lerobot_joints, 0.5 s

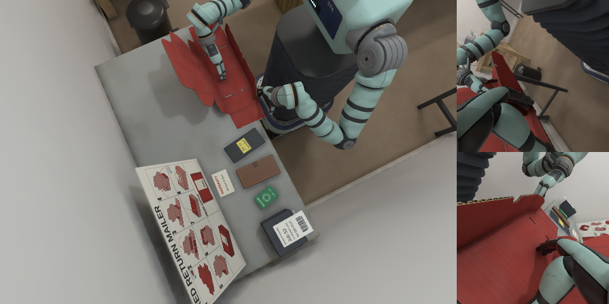R joints 40 18 -12 103 102 -123 -3, 469 -80 805, 1 2 -100, 2 100 2, 81, tips 12 -22 97, 18 98 99, 3 101 97. L joints 25 36 -16 138 95 -119 2, 375 151 822, 28 17 -95, -3 99 16, 80, tips 13 7 104, 18 -85 105, 4 -86 105. Torso joints 177. Base. Camera 660 413 1772, -8 -16 -98, -90 44 0
{"right_j1.pos": 40.4, "right_j2.pos": 17.7, "right_j3.pos": -12.0, "right_j4.pos": 102.8, "right_j5.pos": 102.1, "right_j6.pos": -123.2, "right_j7.pos": -3.3, "right_grip.pos": 100, "right_thumb_x.pos": 11.8, "right_thumb_y.pos": -22.0, "right_thumb_z.pos": 96.6, "right_index_x.pos": 17.9, "right_index_y.pos": 98.0, "right_index_z.pos": 98.6, "right_middle_x.pos": 2.6, "right_middle_y.pos": 101.3, "right_middle_z.pos": 97.0, "left_j1.pos": 25.1, "left_j2.pos": 36.1, "left_j3.pos": -16.0, "left_j4.pos": 137.7, "left_j5.pos": 94.5, "left_j6.pos": -118.9, "left_j7.pos": 2.1, "left_grip.pos": 99, "left_thumb_x.pos": 13.1, "left_thumb_y.pos": 7.0, "left_thumb_z.pos": 104.2, "left_index_x.pos": 18.0, "left_index_y.pos": -85.4, "left_index_z.pos": 105.3, "left_middle_x.pos": 4.1, "left_middle_y.pos": -85.9, "left_middle_z.pos": 105.5, "t1.pos": 177.0, "forward.pos": 0.0, "left.pos": 0.0, "turn_left.pos": 0.0}

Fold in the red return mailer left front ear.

{"right_j1.pos": 39.9, "right_j2.pos": 17.1, "right_j3.pos": -12.1, "right_j4.pos": 101.7, "right_j5.pos": 100.9, "right_j6.pos": -123.0, "right_j7.pos": -4.6, "right_grip.pos": 100, "right_thumb_x.pos": 12.5, "right_thumb_y.pos": -14.9, "right_thumb_z.pos": 99.7, "right_index_x.pos": 17.3, "right_index_y.pos": 95.6, "right_index_z.pos": 99.7, "right_middle_x.pos": 3.5, "right_middle_y.pos": 98.3, "right_middle_z.pos": 99.3, "left_j1.pos": 40.3, "left_j2.pos": 35.0, "left_j3.pos": -22.5, "left_j4.pos": 123.6, "left_j5.pos": 102.9, "left_j6.pos": -122.2, "left_j7.pos": 9.3, "left_grip.pos": 99, "left_thumb_x.pos": 13.2, "left_thumb_y.pos": 7.0, "left_thumb_z.pos": 104.2, "left_index_x.pos": 18.0, "left_index_y.pos": -85.3, "left_index_z.pos": 105.4, "left_middle_x.pos": 2.3, "left_middle_y.pos": -85.3, "left_middle_z.pos": 104.6, "t1.pos": 175.5, "forward.pos": 0.0, "left.pos": 0.0, "turn_left.pos": 0.0}
